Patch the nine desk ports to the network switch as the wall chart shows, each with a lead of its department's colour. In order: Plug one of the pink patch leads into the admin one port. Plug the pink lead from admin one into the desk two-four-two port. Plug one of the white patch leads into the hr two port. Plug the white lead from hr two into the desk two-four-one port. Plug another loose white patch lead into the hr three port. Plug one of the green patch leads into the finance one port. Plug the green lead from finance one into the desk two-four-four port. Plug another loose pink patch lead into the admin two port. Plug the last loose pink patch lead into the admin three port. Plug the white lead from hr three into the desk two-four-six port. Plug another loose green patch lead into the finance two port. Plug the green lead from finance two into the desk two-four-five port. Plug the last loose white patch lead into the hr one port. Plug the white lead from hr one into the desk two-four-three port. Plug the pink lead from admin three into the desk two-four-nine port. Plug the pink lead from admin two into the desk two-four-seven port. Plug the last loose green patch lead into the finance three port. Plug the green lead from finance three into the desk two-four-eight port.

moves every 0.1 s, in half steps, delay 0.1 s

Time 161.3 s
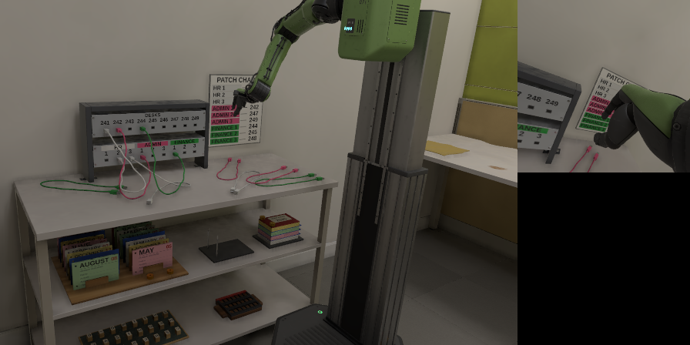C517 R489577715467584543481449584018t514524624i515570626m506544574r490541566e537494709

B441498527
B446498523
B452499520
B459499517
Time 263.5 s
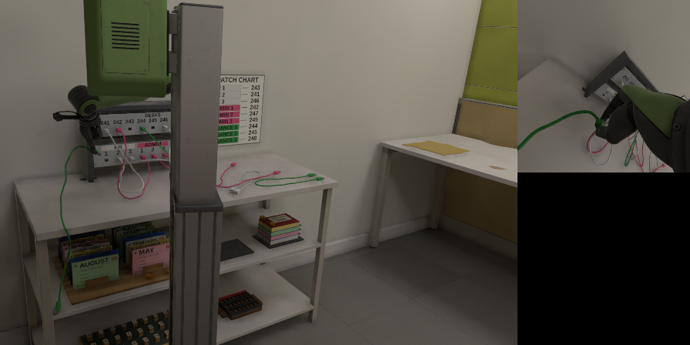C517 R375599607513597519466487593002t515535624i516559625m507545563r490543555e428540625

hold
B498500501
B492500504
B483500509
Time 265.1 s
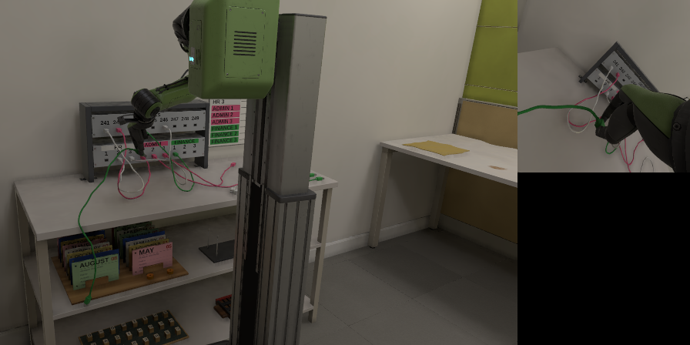C517 R414599610509597521445487583002t516535624i516559625m507545563r490543555e462540640

B432498534
B437498532
B441498531
R499500498 B447498528
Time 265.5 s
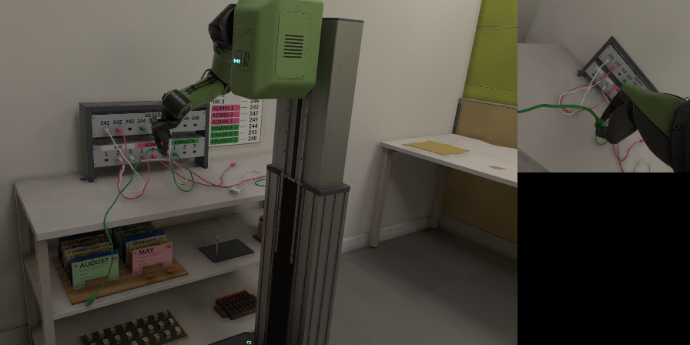C517 R432599615506597522437487577002t516535624i516559625m507545563r490543555e476540650

B454499523
B462499519
B470499516
B479499512
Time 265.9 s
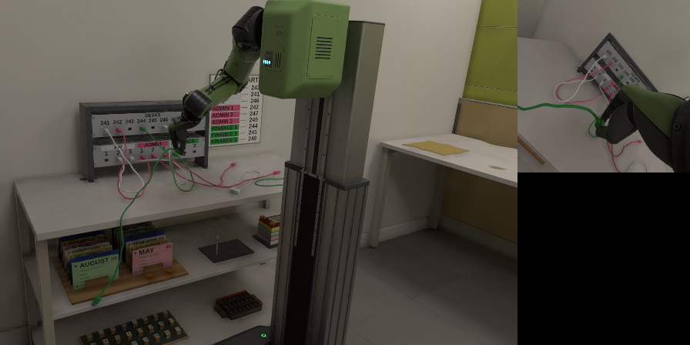C517 R444599620505597522432487572002t516535624i516559625m507545563r490543555e486540658

B488499505
B496500500
B500500490
B501500477
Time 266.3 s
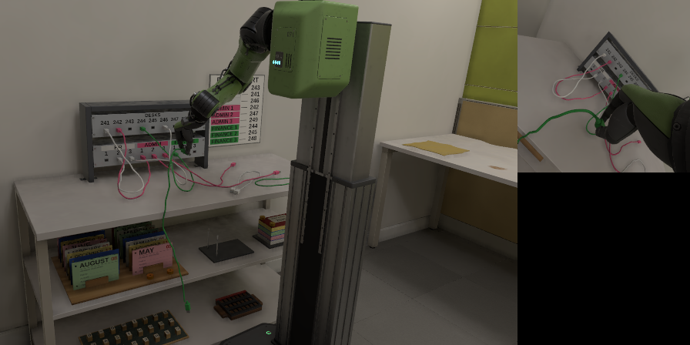C517 R448599621504597523430487570002t515535624i516559625m507545563r490543555e489540660

R503500501 B500500462
B500500450
B500500440
B500500431
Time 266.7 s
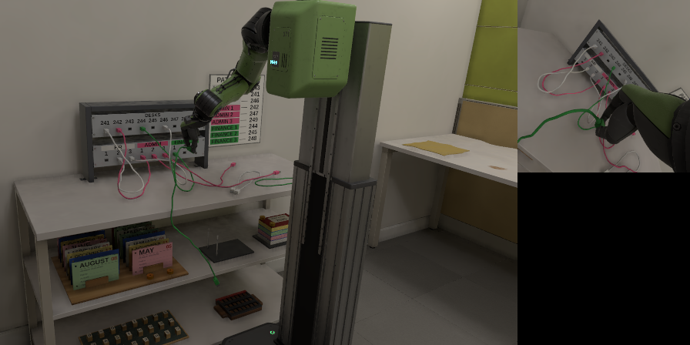C517 R454599631507597522438487577002t515535624i516559625m507545563r490543555e498540666

B499499426
R500500500 B500499424
R503500501 B500499424
B500499427
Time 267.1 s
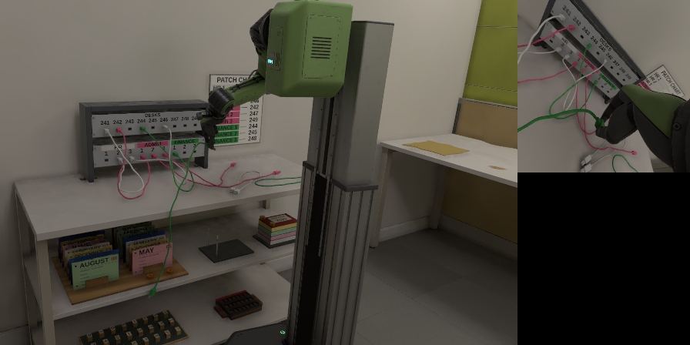C517 R469599649511597520455487588002t515535624i516559625m507545563r490543555e520539674

B499499433
B500499442
B500499453
R499500499 B500499465
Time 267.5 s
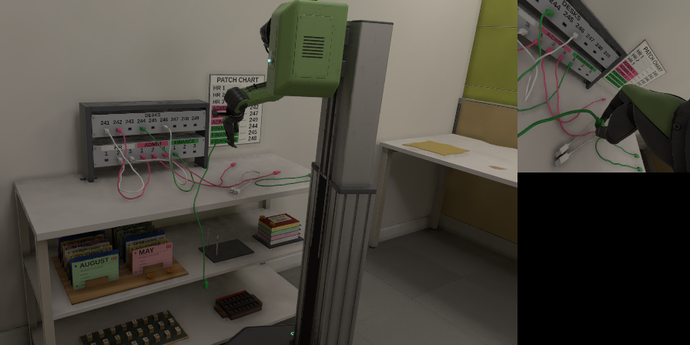C517 R487599662515597518473487595002t515535624i516559625m507545563r490543555e542539677

B499499479
hold
R497498498
hold
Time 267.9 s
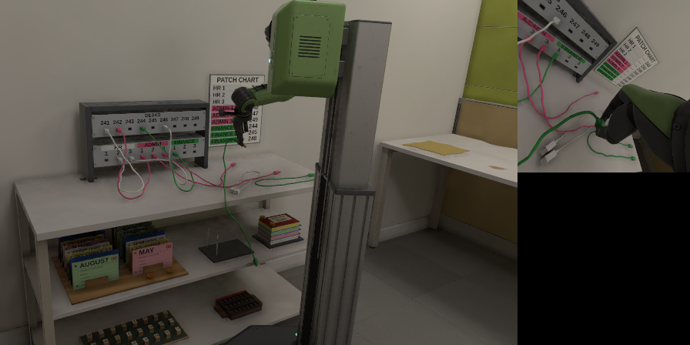C517 R494599666516597516480487597002t515535624i516559625m507545563r490543555e550539677

R498500499
hold
hold
hold
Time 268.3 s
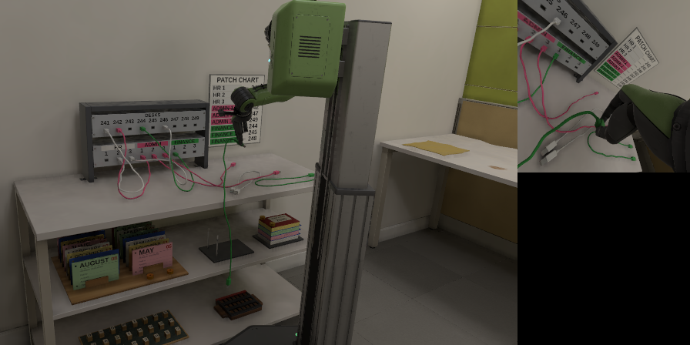C517 R494599666516597517480487597002t515535624i516559625m507545563r490543555e550540676

B500500500
hold
R493506502498494499500
R479520507496484495500
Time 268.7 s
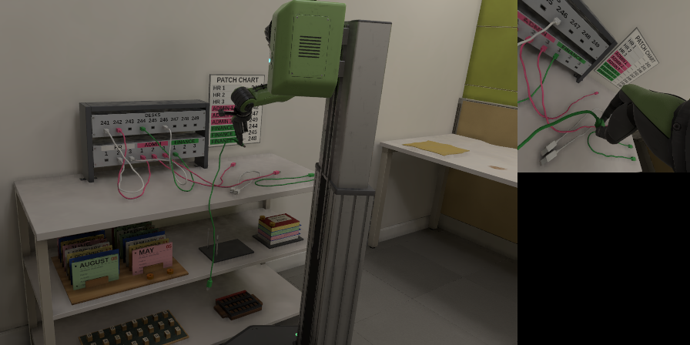C517 R494599666516597517480487597002t515535624i516559625m507545563r490543555e550540676

R465534513493472492500
R454542517493464489500
R447548522493456489500
R441550527494450488500
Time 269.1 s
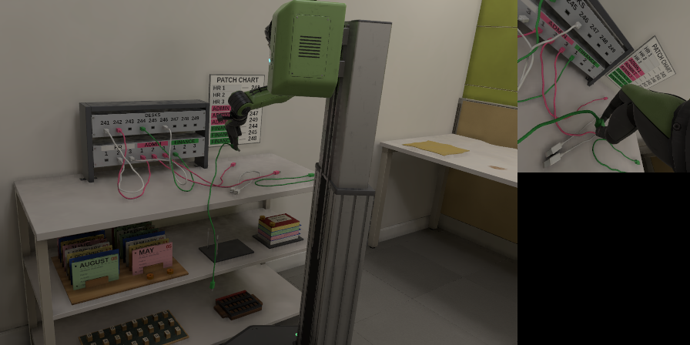C517 R487605668518597516462492592002t515535624i516559625m507545563r490543555e548540677

R440548532496444489500
R441546533497444490500
R443540537502444491500
R445534538503444492500
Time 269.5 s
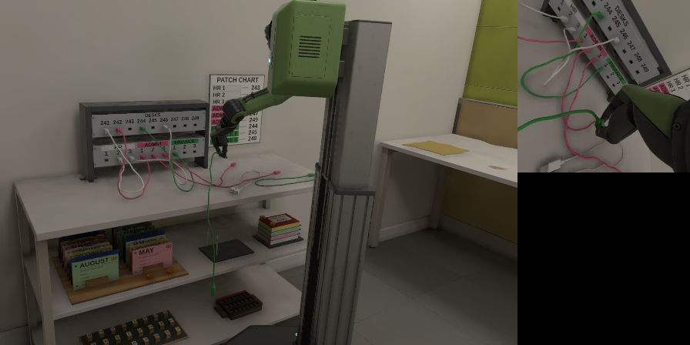C517 R474617676520596522427499568002t515535624i516559625m507545563r490543555e544540678

R448530541506442495500
R450526545508442496500
R452520546511444496500
R454516546514444498500
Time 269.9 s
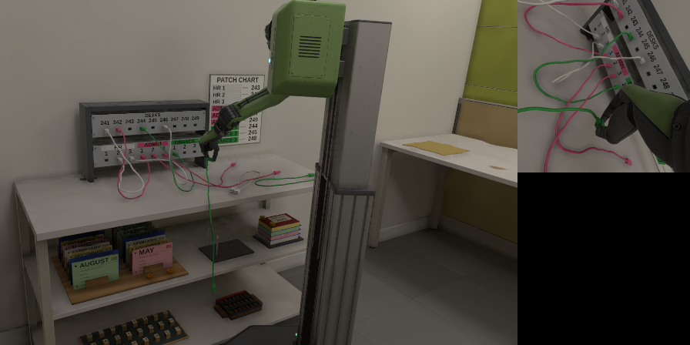C517 R464623684514594532407501537002t515535624i516559625m507545563r490543555e542539679

R456510544516444499500
R457506545517446501500
R460502545519446502500
R464500546520446503500
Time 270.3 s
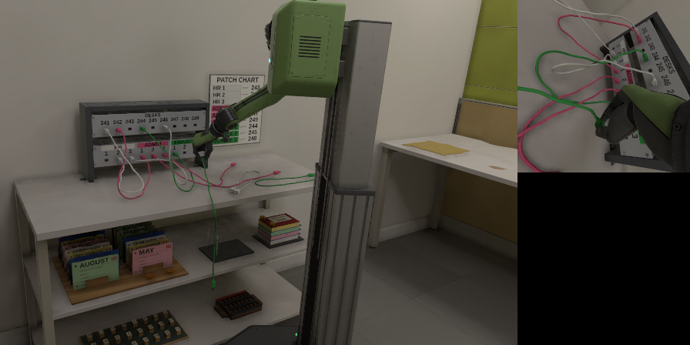C517 R455625694499589546400501497002t516535624i516559625m507545563r490543555e539538680

R467494545521448506500
R470492542522452507500
R469496539521462512500
R467508535518474516500
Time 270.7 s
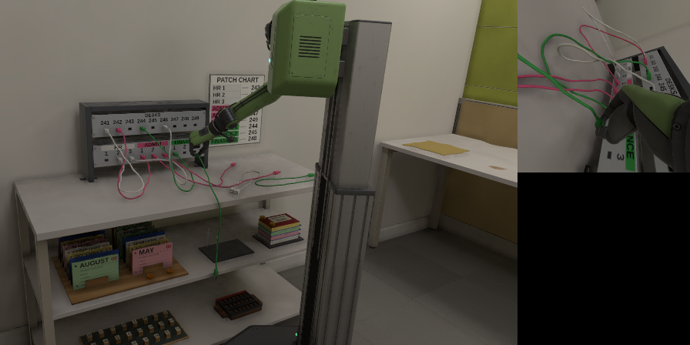C517 R447624704477581555408501461002t516535624i516559625m507545563r490543555e536538681

R471516528513486515500
R474520518509494515500
R481514508505498509500
R492508501
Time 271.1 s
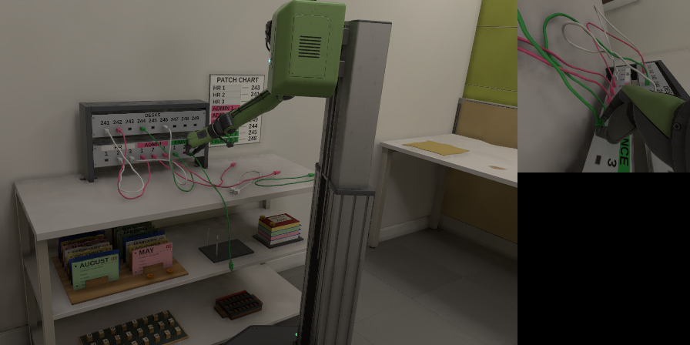C517 R441626710462571559414496449002t516535624i516559625m507545563r490543555e533546676

hold
hold
hold
hold
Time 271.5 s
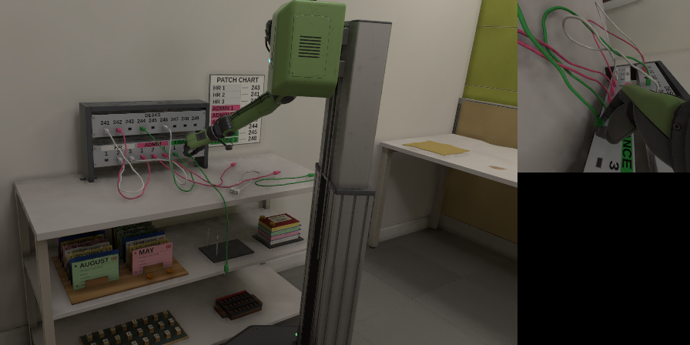C517 R440627711461570559414495449002t516535624i516559625m507545563r490543555e532548675

hold
R500498500
R499496502
hold
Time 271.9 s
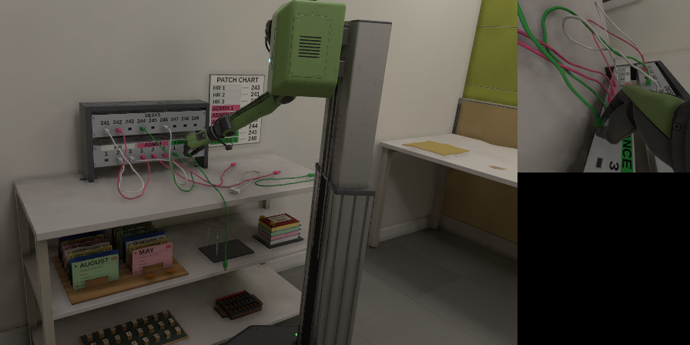C517 R440627711461570559414495449002t516535624i516559625m507545563r490543555e532548675

hold
hold
hold
hold
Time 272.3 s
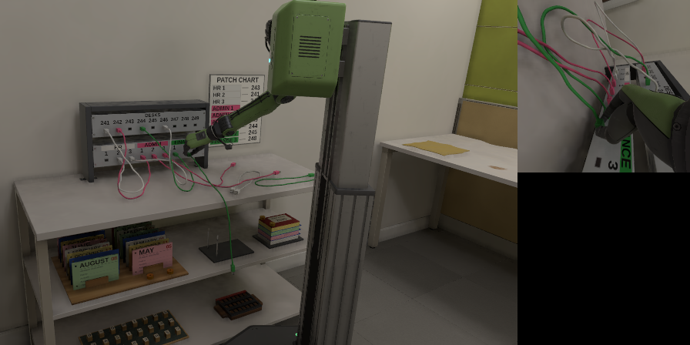C517 R439627711461570559414495449002t516535624i516559625m507545563r490543555e532548675

hold
hold
hold
hold
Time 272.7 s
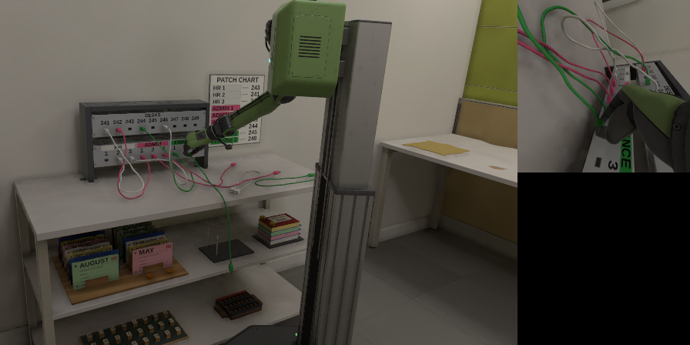C517 R439627711461570559414495449002t516535624i516559625m507545563r490543555e532548675

hold
hold
hold
hold
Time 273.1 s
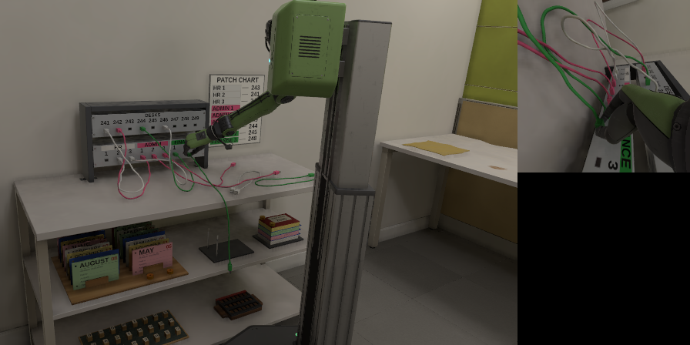C517 R439627711461570559414495449002t516535624i516559625m507545563r490543555e532548675

hold
R498502503506500499500
R492504507510498500500
R491502508509498502500
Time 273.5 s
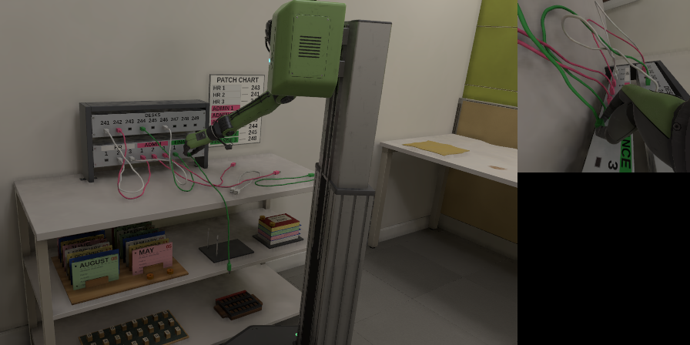C517 R439627711461569560414496449002t516535624i516559625m507545563r490543555e532548675

R494500508504500501500
R494500508
R494502508502502501500
R494502508502502501500
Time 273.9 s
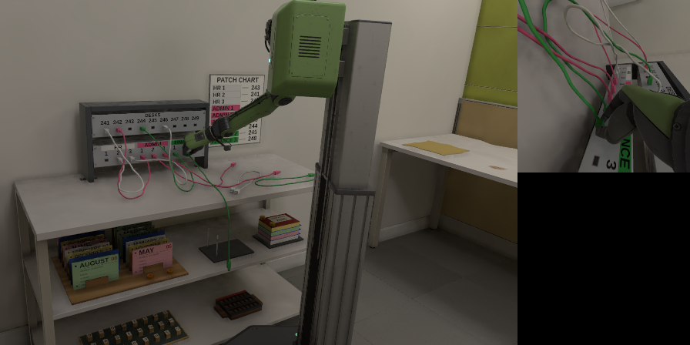C517 R438627713460566563414497449002t516535624i516559625m507545563r490543555e530551673

R494500508502502501500
R494500508502500501500
R495500509502500501500
hold
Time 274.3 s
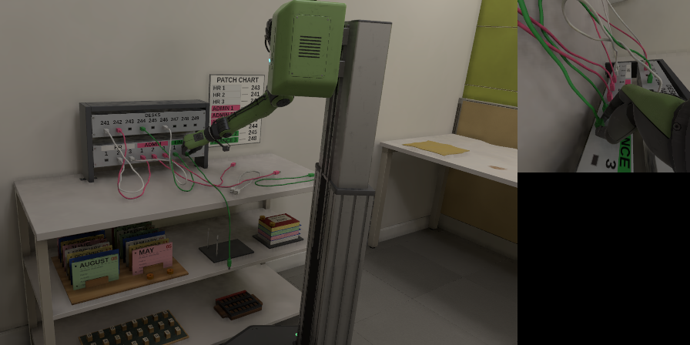C517 R436627714460565564414497449002t516535624i516559625m507545563r490543555e529551672

R499500504
hold
hold
hold
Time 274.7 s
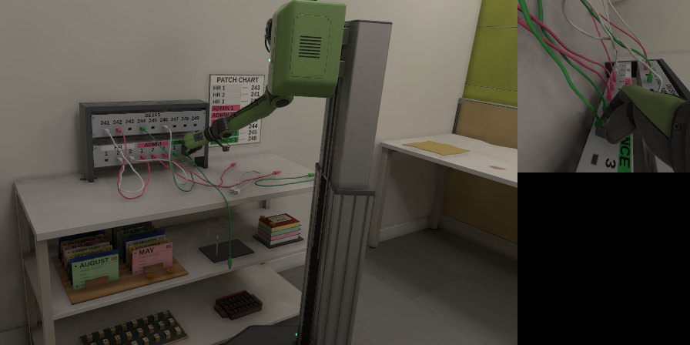C517 R436627715460565565414497449002t516535624i516559625m507545563r490543555e528552672

hold
hold
hold
R496500512502502501500
R494500518503502502500
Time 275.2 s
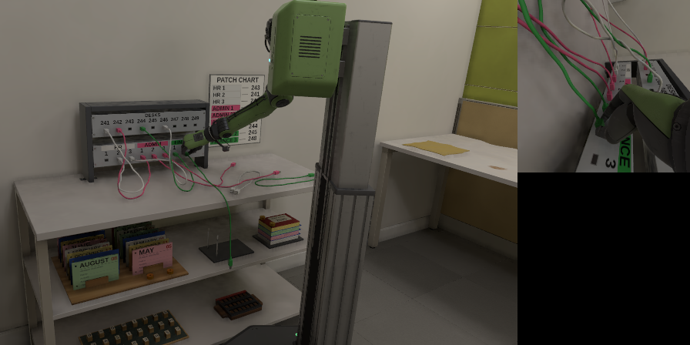C517 R436627715460565565414497449002t516535624i516559625m507545563r490543555e528552672

R493502522503502502500
R493502528504504501500
R491504531504504501500
R490504533506504502500
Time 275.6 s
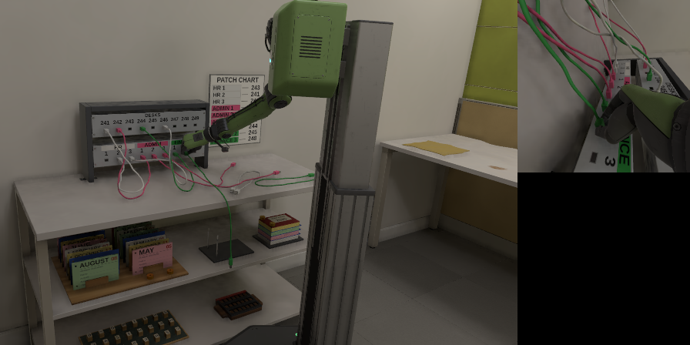C517 R435627717459563566413496451002t517535624i517559625m507545563r490543555e526553671

hold
R493504528
hold
R495504529
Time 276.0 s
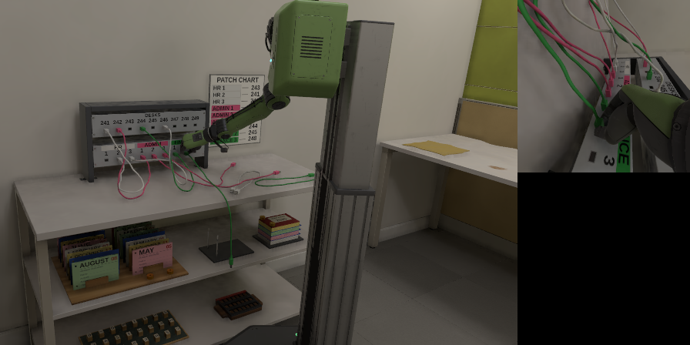C517 R435627717459562567413496451003t518533624i517557625m507545563r490543555e525554670

hold
R496504525501502498500t501524491i503478490
R500504510500500497500t500506498i500494498
R501502498498498496500t500499500i500501500
R501502498t500498500i500502500
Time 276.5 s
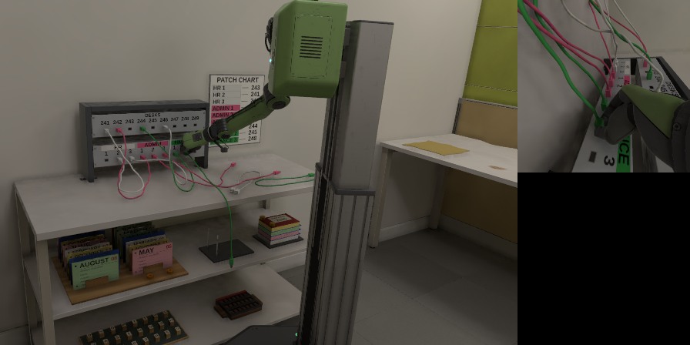C517 R435627717459562567413496451004t518533624i517558625m507545563r490543555e525553671

Rt500497500i500503500
Rt500495500i500504500m500500501r500499501
Rt499496500i499505500m500499505r500499505
Rm500499506r500499506
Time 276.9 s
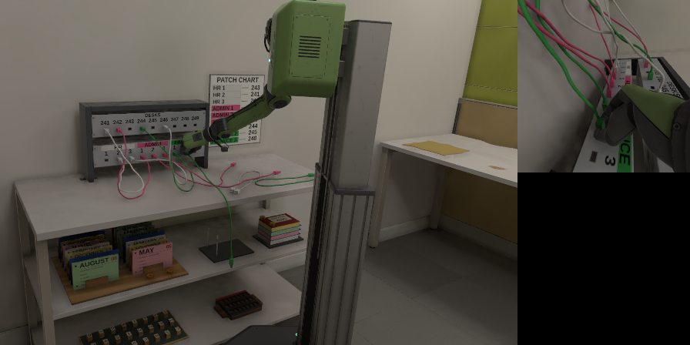C517 R435627717460563566413497450011t517528624i517563625m507545563r490543556e527553672

R504496498498500499500t498497500i499505500m500500506r500499505
R513480493495498494500m500501504r500499505
R527462491493494489500i499503500m500501503r500499504
R543450493491492483500r500499503
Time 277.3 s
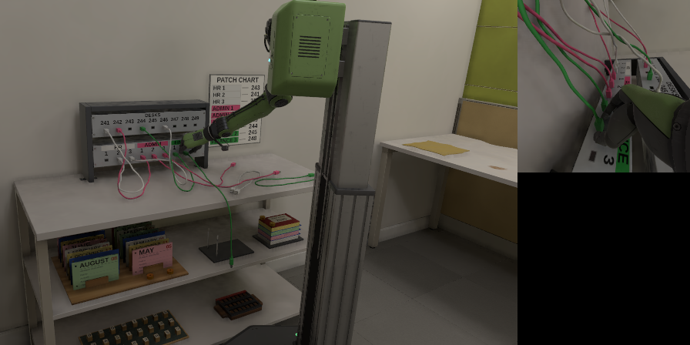C517 R437625716461566564414498450017t515525624i516569625m507544570r490541563e530547676

R552448498490496474500m500500502
R552452498494504465500r500500501
R545460494502514461500m499500502
R536470490512524469500
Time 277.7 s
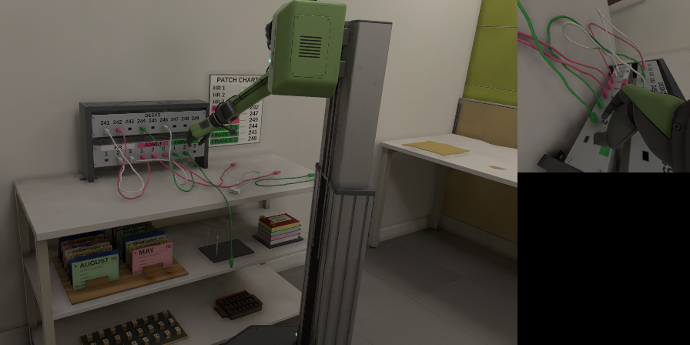C517 R447616716472575560415510448018t515524624i515570625m507544572r490540566e531527686

R536488480514526478500m500499501
R554520461498516486500m500499501
R570550443479506491500
R577564433464500495500
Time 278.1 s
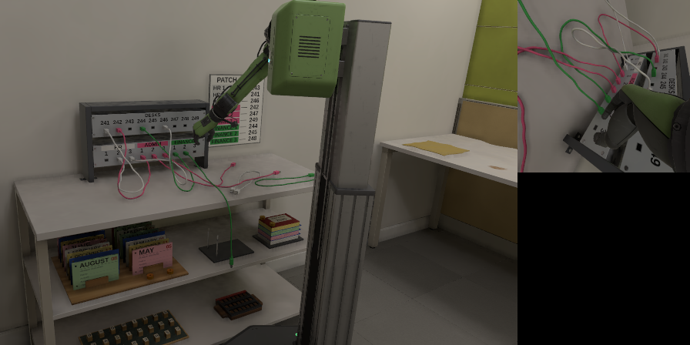C517 R456614711494575566412527462017t515524624i515570625m506544574r490541566e525513690

R578562426457496497500
R577556421456496498500
R578548416454496500500
R580538413453496502500
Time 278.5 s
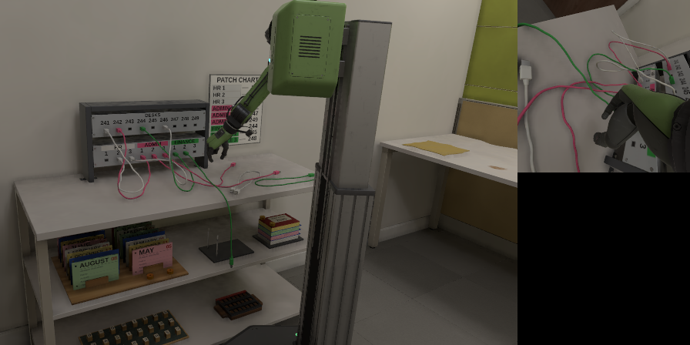C517 R472628695496590542413518454017t515524624i515570625m506543574r490541566e536519688

R582528411452498503500
R581518409452500506500
R581508406451500508500
R581496406450502509500
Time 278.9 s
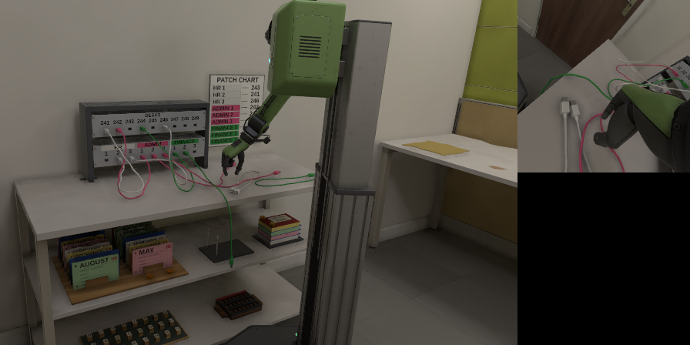C517 R489635675492599510414498450017t515524624i515570625m506543574r490541566e549525684

R578486409451504510500
R569480422457504510500
R558476436464504510500
R544476450473502509500
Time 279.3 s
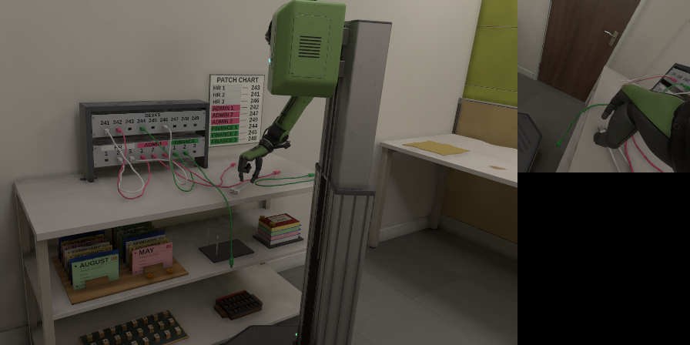C517 R505633654485596476413475456017t515524624i515570625m506543574r490541566e562528677

R533480465479502507500
R516488482
R504496495
hold
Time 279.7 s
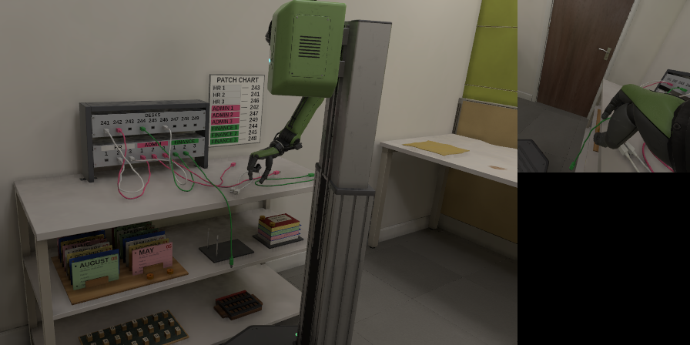C517 R512629646479590463414465462017t515524624i515570625m506543574r490541566e568529673

hold
hold
hold
B505500505
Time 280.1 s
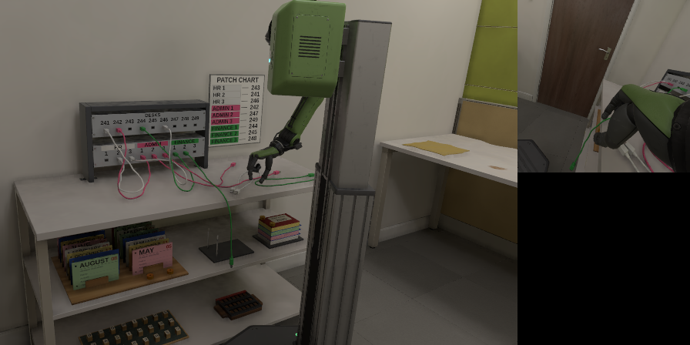C517 R511629646479590463414465462017t515524624i515570625m506543574r490541566e568529673

B516500517
B530501533
R491500498 B543502548
B553503559
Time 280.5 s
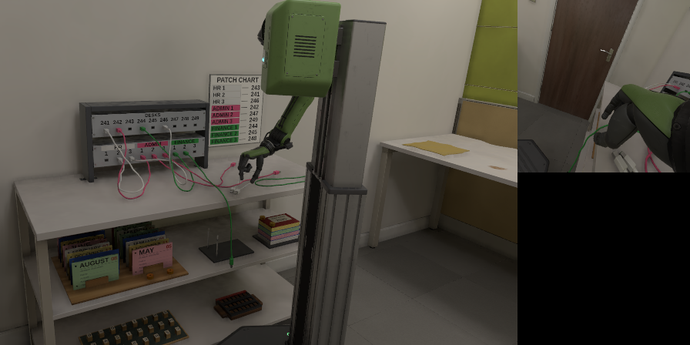C517 R499629643481590461417464457017t515524624i515570625m506543574r490541566e557529673

R493498496 B560504564
R497498497 B563504567
B562504564
B556503558
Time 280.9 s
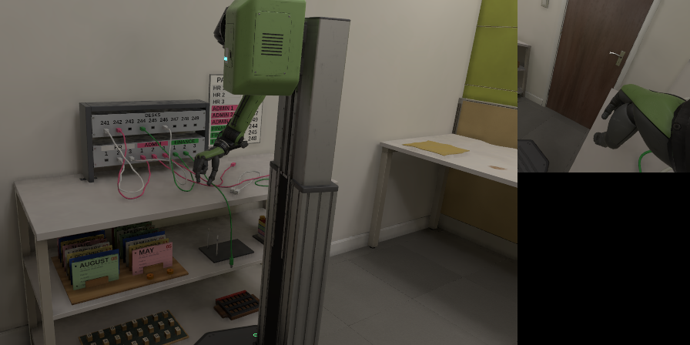C517 R459629628490590458427465442017t515524624i515570625m506543574r490541566e513529670

B547502549
B535502538
B521501524
R506500503 B508501507
